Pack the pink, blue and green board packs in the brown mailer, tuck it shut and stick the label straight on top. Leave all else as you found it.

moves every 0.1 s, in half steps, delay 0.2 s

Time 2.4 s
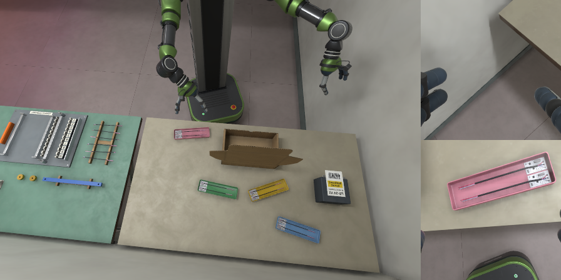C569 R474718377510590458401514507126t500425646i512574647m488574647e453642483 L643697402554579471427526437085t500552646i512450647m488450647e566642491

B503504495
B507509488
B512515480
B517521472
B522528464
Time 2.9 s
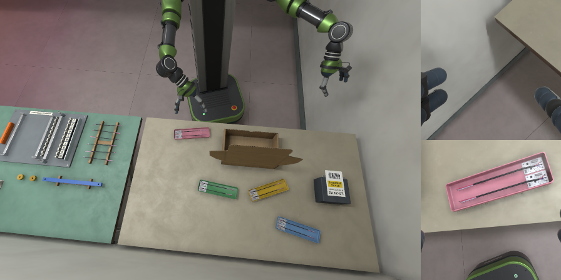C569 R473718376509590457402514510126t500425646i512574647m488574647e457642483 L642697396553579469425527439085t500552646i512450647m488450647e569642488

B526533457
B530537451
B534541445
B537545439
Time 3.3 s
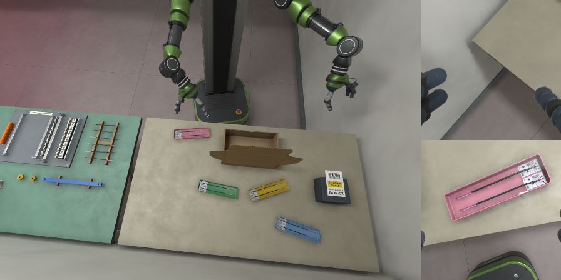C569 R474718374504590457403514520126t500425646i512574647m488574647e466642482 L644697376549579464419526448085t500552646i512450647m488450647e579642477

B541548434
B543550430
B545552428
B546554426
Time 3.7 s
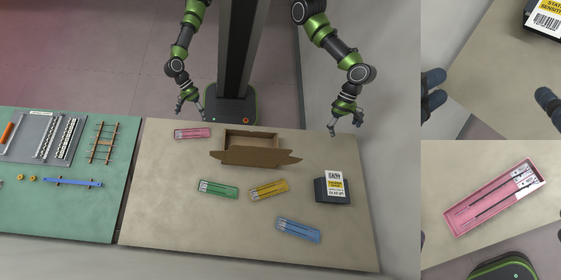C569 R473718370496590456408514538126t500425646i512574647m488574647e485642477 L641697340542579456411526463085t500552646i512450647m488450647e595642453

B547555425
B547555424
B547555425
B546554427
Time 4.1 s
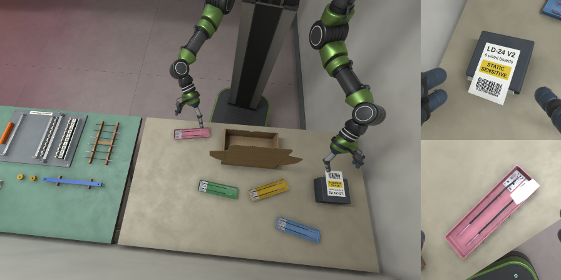C569 R471718364485590459421514559126t500425646i512574647m488574647e512642464 L627697294529580447404526487085t500552646i512450647m488450647e611642410

B545552429
B542549432
B539547436
B536543441
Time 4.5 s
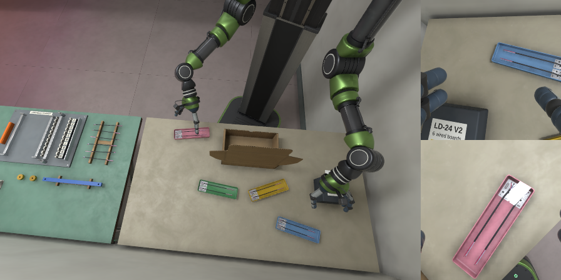C569 R469718360478590463433514573126t500425646i512574647m488574647e525642453 L609697262519580442404526505085t500552646i512450647m488450647e614642384

B533539447
B528535454
B524530460
B519524467
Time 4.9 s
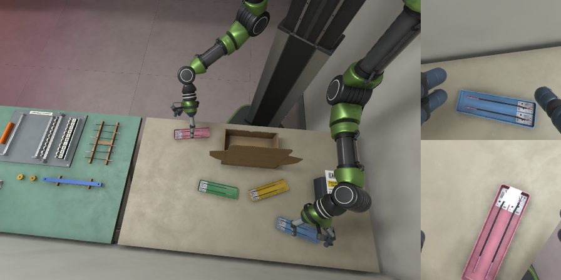C569 R466718357471590467448514584126t500425646i512574647m488574647e540642435 L585697234508580440406526523085t500552646i512450647m488450647e613642349

B515518475
B510513484
B505507492
hold
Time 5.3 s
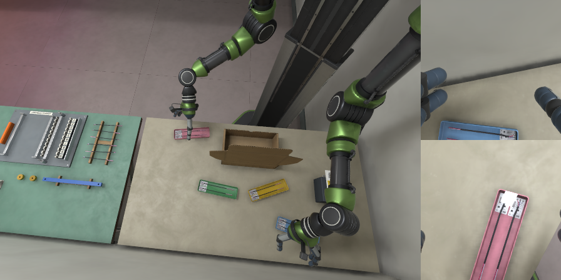C569 R464718355469590470454514588126t500425646i512574647m488574647e545642428 L573697224503580440408526530085t500552646i512450647m488450647e610642337

hold
hold
hold
hold
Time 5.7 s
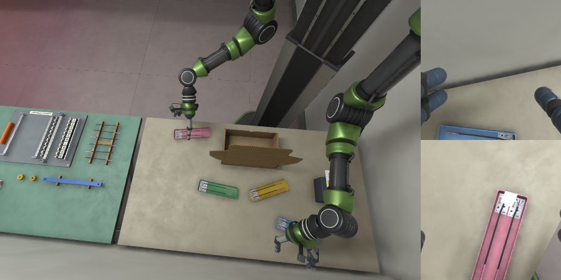C569 R464718356469590470455514588126t500425646i512574647m488574647e545642428 L573697224503579439408526530085t500552646i512450647m488450647e610642336

hold
hold
hold
hold
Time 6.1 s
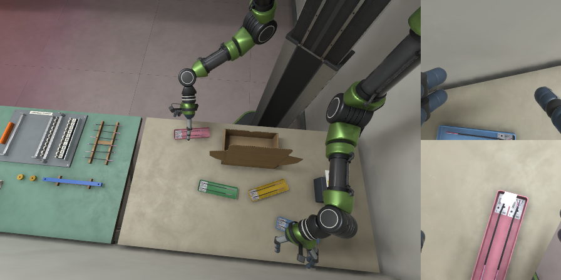C569 R464718355469590470455514588126t500425646i512574647m488574647e545642428 L573697224503580439408526530085t500552646i512450647m488450647e610642336

hold
hold
hold
L502500502
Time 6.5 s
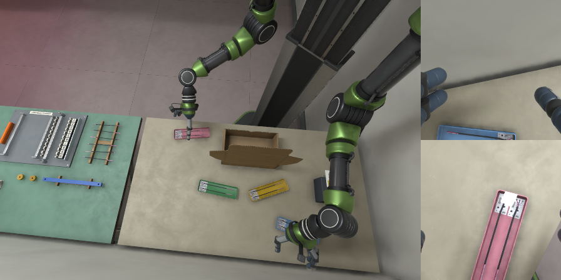C569 R464718356469590470455514588126t500425646i512574647m488574647e545642428 L573697224503579439408526530085t500552646i512450647m488450647e610642336

L512506501497494508500
L522516502494488517500
L532526503487478527500
L539530504481470536500
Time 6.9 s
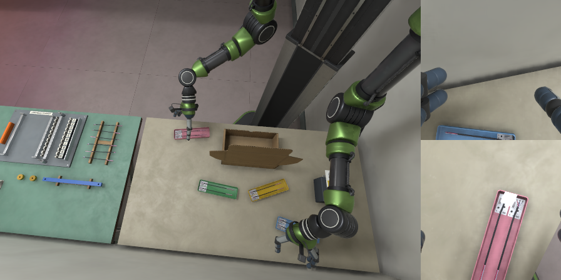C569 R464718356469590470455514588126t500425646i512574647m488574647e545642428 L574698224502579439407523527085t500552646i512450647m488450647e610642337

L543534506478464538500
L545534504478458538500
L545534504477454534500
L543534506479450532500
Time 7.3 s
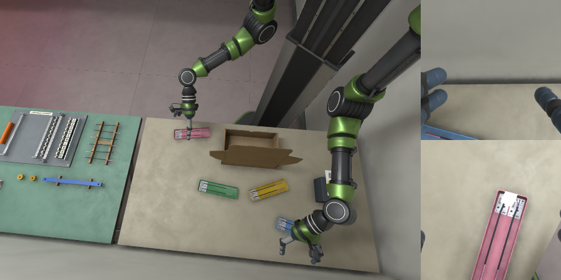C569 R464718356469590470455514588126t500425646i512574647m488574647e545642428 L579703224498573431401508511085t500552646i512450647m488450647e612643343

L543534506480448526500
L543534508484444522500
L543534510488442517500
L542536514493442513500
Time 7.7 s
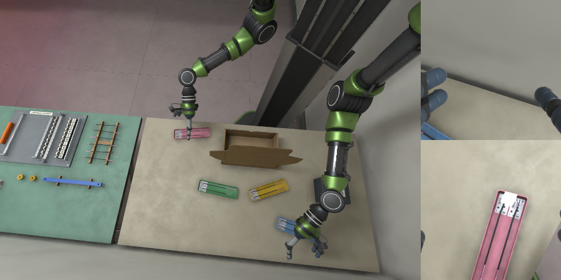C569 R464718356469590470455514588126t500425646i512574647m488574647e545642428 L587709224508564424403487479085t500552646i512450647m488450647e613643349

L538536520499444506500
L536532521504446504500
L532528521510446501500
L532528523516446498500
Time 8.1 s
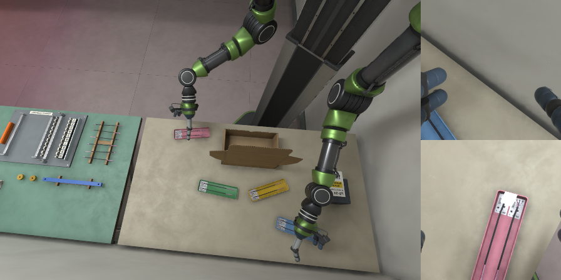C569 R464718356469590470455514588126t500425646i512574647m488574647e545642428 L593714226527563427414482453085t500552646i512450647m488450647e614643349

L529530529522448498500
L524530536530450497500
L514528543534452497500
L502524546538456498500
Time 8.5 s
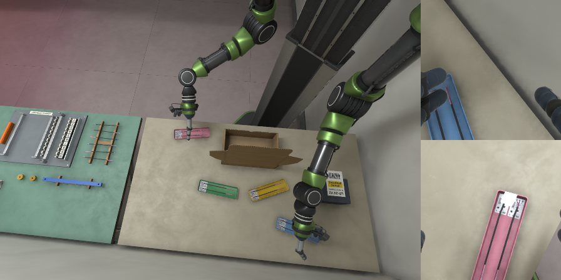C569 R464718356469590470455514588126t500425646i512574647m488574647e545642428 L599719230547569444432487428085t500552646i512450647m488450647e613643346

L494520547538464498500
L488512539534474501500
L489506529524484502500
L491502515514492501500
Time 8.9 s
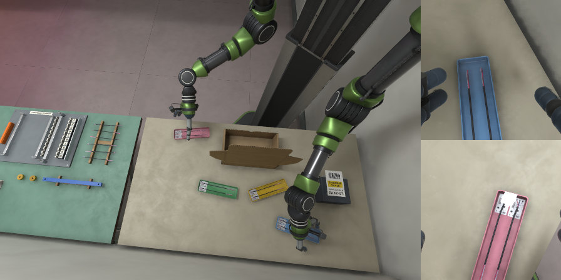C569 R464718356469590470455514588126t500425646i512574647m488574647e545642428 L600724238558577472451505413086t500552646i512450647m488450647e610643340

L499500508
L500498502502498500500
hold
hold
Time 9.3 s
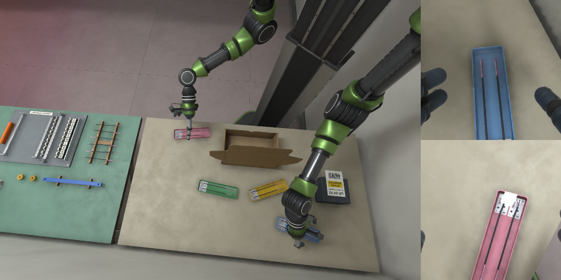C569 R464718356469590470455514588126t500425646i512574647m488574647e545642428 L599725241559579481456512411086t500552646i512450647m488450647e609642337

L506522499
L510544499
L512568499
L512576499
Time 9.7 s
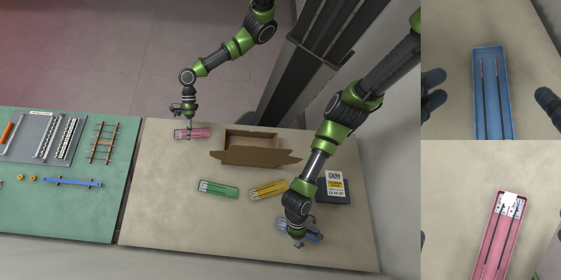C569 R464718356469590470455514588126t500425646i512574647m488574647e545642428 L599727241559579482456512411086t500552646i512450647m488450647e608642336

L510572499
L508562501
L506548501
L504534502
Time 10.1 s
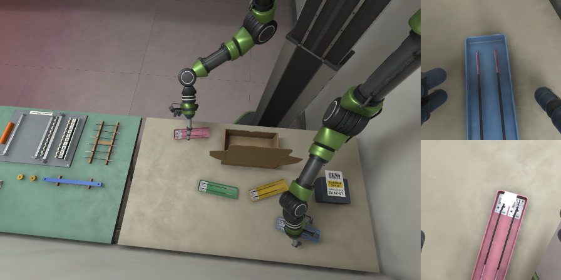C569 R464718356469590470455514588126t500425646i512574647m488574647e545642428 L601738240559579482457512411086t500552646i512450647m488450647e606641330

L504520502
hold
hold
hold
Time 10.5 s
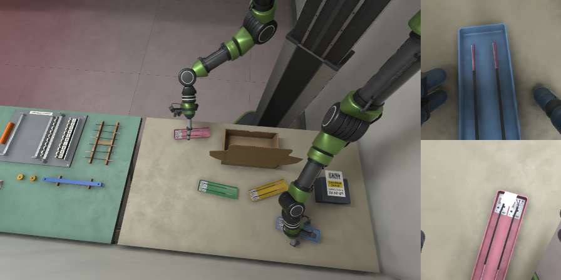C569 R464718356469590470455514588126t500425646i512574647m488574647e545642428 L601743240559579481456511411084t500551646i512450647m488450647e603640325

hold
Lt500492500i500508500m500508500
Lt500489500i500511500m500511500
L502506504t500489500i500511500m500511500
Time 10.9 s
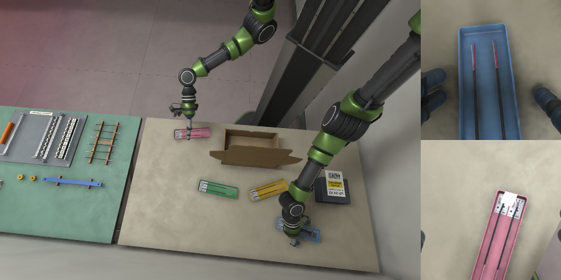C569 R464718356469590470455514588126t500425646i512574647m488574647e545642428 L601743240558579481456510411083t500551646i512451647m488451647e603640325

Lt500488500i500512500m500512500
Lt500488500i500511500m500511500
Lt500488500i500505500m500499500
Lt500495500i500505500
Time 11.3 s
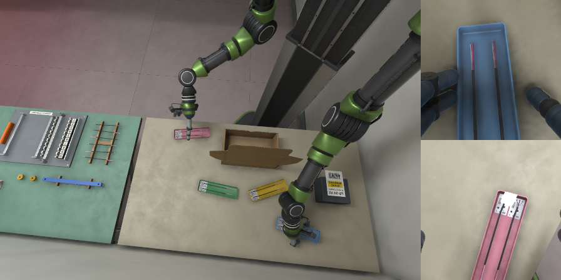C569 R464718356469590470455514588126t500425646i512574647m488574647e545642428 L601744239558579480456510411062t500542646i512463647m488462647e603640325

Lt500499500
Lt500490498i500509498m500512498
Lt500479495i500516496m500522496
Lt500470490i500522493m500528493
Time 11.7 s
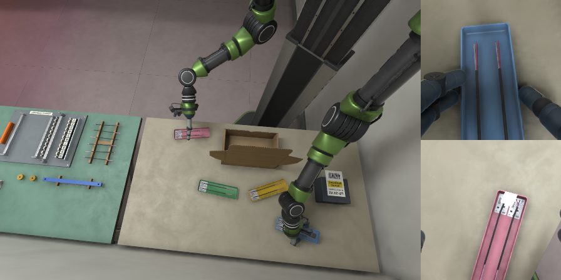C569 R464718356469590470455514588126t500425646i512574647m488574647e545642428 L601744240558579481456511411053t500536645i512469647m488463647e603640325

Lt500473492i500521494m500521495
Lt500475492
Lt500478494i500520495m500519496
L504504504t500479495i500519495m500518496
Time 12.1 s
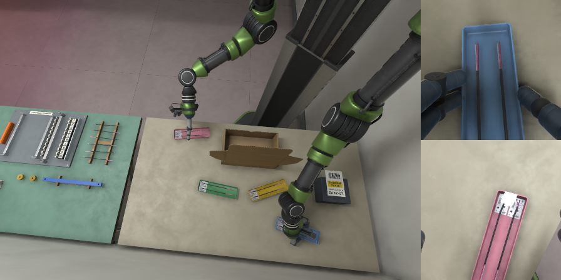C569 R464718356469590470455514588126t500425646i512574647m488574647e545642428 L601744240559579481456511411048t500533644i512469647m488467646e603640324

Lt500480495i500518495m500517496
L504498504500500500500t500481496m500517497
L504488504i500517496m500516497
L504474504
L502460502
L500456502t500483496i500516496
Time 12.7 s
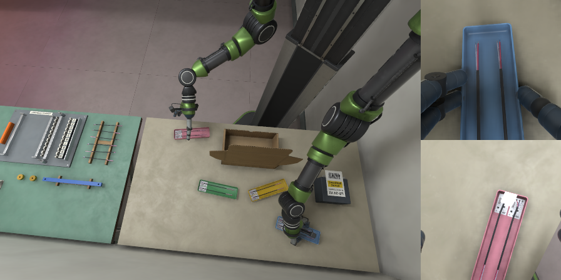C569 R464718356469590470455514588126t500425646i512574647m488574647e545642428 L601743240559579482457512411048t500533645i512469647m488467647e603640325

L500460502m500516497
L500472502
L500484502
hold
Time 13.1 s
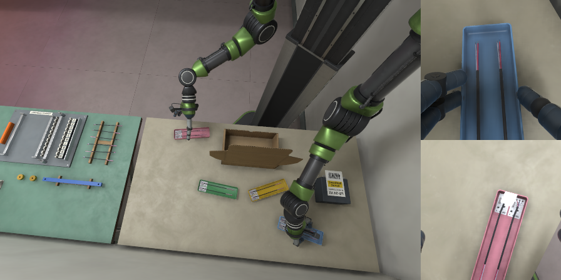C569 R464718356469590470455514588126t500425646i512574647m488574647e545642428 L601737240559579481456512411048t500533645i512469647m488467647e606642330

hold
hold
hold
L503470514
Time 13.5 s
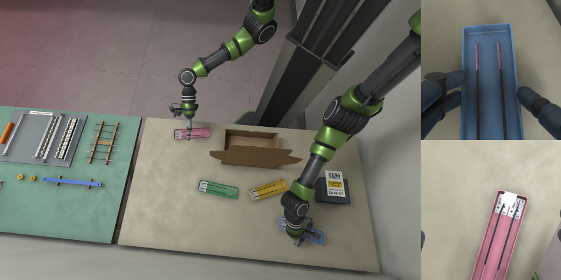C569 R464718356469590470455514588126t500425646i512574647m488574647e545642428 L601736240559579482456512411048t500533645i512469647m488467647e606642332

L505440528
L509402547
L510374563
L511356575t500484497i500515496m500515497
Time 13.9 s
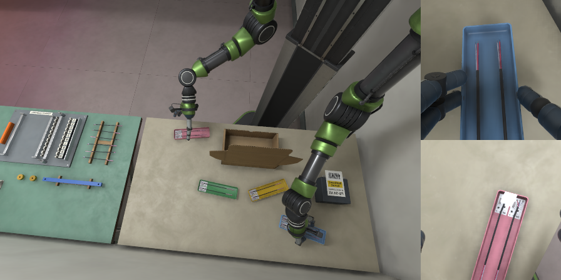C569 R464718356469590470455514588126t500425646i512574647m488574647e545642428 L602730242559579482457512411048t500533645i512469647m488467647e608642336

L510348581500500500500
L508350586501498506500
L506352588501496512500
L503356594502494516500
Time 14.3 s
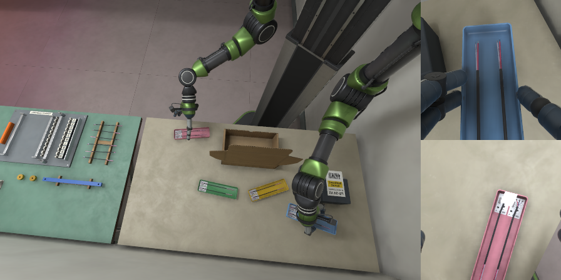C569 R464718356469590470455514588126t500425646i512574647m488574647e545642428 L603704256558579481456510411048t500533645i512469647m488467647e619642357

L502358600502492516500
L496366609502492516500
L489374618502492516500
L480392628501492514500
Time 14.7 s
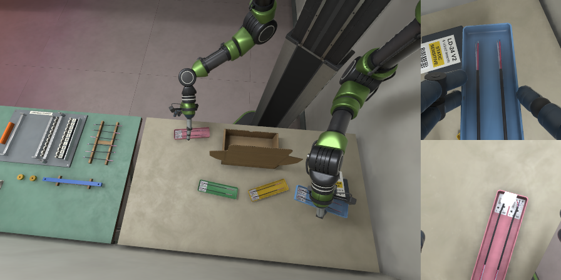C569 R464718356469590470455514588126t500425646i512574647m488574647e545642428 L603683270551584483458507410048t500533645i512469647m488467647e626639368

L473412637503490514500
L469438640503490510500
L467462638503490508500
L469488634503492506500
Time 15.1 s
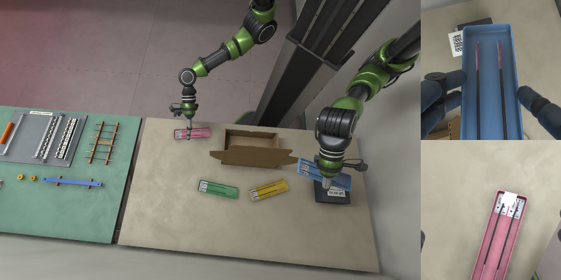C569 R464718356469590470455514588126t500425646i512574647m488574647e545642428 L599666291545588485461504408048t500533645i512469647m488467647e641634374

L468514632502492504500
L472544627502492502500
L476578625504490498500
L470608611504490496500
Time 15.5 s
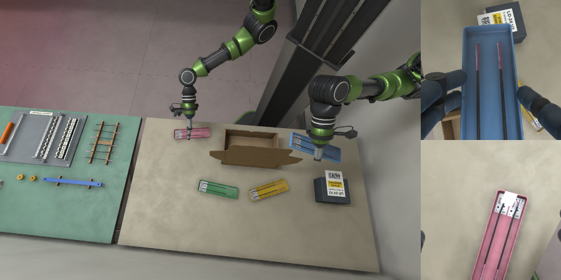C569 R464718356469590470455514588126t500425646i512574647m488574647e545642428 L594664314542590487464503407048t500533645i512469647m488467647e658630358

L458628590503490492500
L436636566501490490500
L416638544503490488500
L398632526503492488500
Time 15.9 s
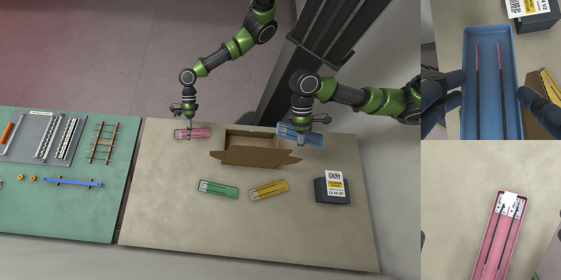C569 R464718356469590470455514588126t500425646i512574647m488574647e545642428 L589681331545589490469505405048t500533645i512469647m488467647e655632337

L387626511503492486500
L377620500501494486500
L372614490500494484500
L382598485501496486500
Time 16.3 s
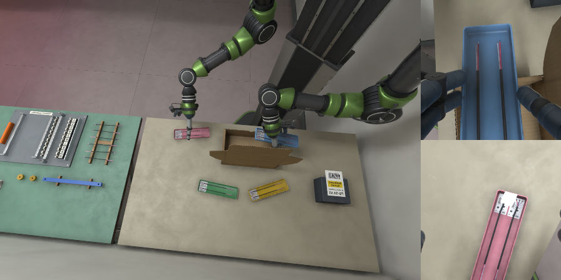C569 R464718356469590470455514588126t500425646i512574647m488574647e545642428 L572704335553584493474509404048t500533645i512469647m488467647e634640341

L404576485501496488500t500485497i500511497m500516496
L437550488t500491498i500500501m500516496
L469526495t500495499i500495502m500514497
Lt500498500i500493502m500512498
